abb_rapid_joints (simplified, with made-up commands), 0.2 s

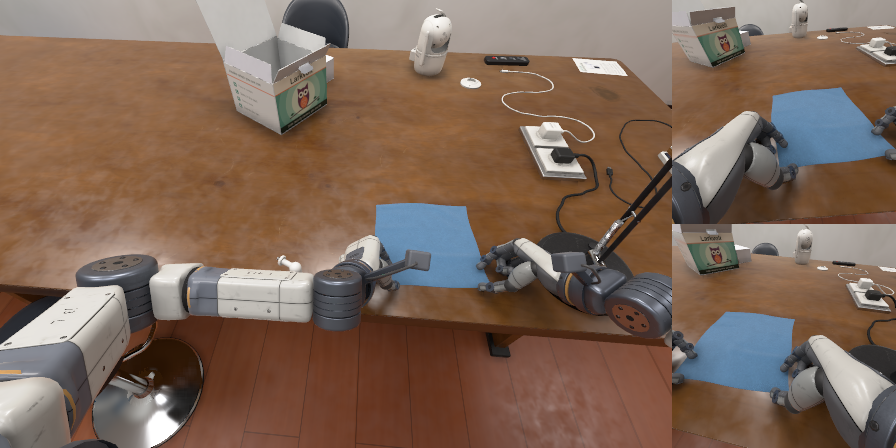R joints 11 83 -42 114 -117 18 -124, 406 -240 14, 6 53 -84, 99 -12 -1, 16, tips 16 24 124, 15 67 125, 6 43 74, -10 40 66, -22 39 59. L joints 50 24 -87 117 7 -78 119, 396 -69 14, 12 -52 -85, -97 -24 0, 17, tips 16 -24 124, 15 -68 125, 6 -44 74, -10 -40 66, -22 -39 59. Torso joints 480. Camera 113 7 514, 61 5 -79, 8 -100 0
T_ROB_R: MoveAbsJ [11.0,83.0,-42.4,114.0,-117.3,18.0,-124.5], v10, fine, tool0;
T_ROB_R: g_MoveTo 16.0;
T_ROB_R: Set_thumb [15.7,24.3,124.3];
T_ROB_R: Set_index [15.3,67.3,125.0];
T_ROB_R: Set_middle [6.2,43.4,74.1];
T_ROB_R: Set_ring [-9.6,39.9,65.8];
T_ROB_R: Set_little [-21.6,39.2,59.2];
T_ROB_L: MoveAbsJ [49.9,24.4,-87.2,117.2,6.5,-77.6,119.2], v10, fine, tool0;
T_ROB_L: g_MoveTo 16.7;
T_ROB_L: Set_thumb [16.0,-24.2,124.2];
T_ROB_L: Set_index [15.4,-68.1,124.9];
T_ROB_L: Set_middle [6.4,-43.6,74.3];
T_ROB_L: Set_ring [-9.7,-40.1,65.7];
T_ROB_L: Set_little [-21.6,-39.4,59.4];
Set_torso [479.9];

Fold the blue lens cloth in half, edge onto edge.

T_ROB_R: MoveAbsJ [11.7,81.5,-42.7,112.9,-116.4,19.4,-126.0], v30, fine, tool0;
T_ROB_R: g_MoveTo 0.0;
T_ROB_R: Set_thumb [16.7,38.3,121.3];
T_ROB_R: Set_index [17.3,53.3,122.0];
T_ROB_R: Set_middle [6.2,43.4,71.3];
T_ROB_R: Set_ring [-9.7,39.9,63.0];
T_ROB_R: Set_little [-20.6,39.2,57.2];
T_ROB_L: MoveAbsJ [49.8,24.0,-87.2,115.8,6.6,-76.8,118.9], v30, fine, tool0;
T_ROB_L: g_MoveTo 0.0;
T_ROB_L: Set_thumb [16.0,-39.2,121.2];
T_ROB_L: Set_index [16.4,-55.1,122.0];
T_ROB_L: Set_middle [6.3,-43.6,71.5];
T_ROB_L: Set_ring [-9.7,-40.1,62.7];
T_ROB_L: Set_little [-20.6,-39.4,56.4];
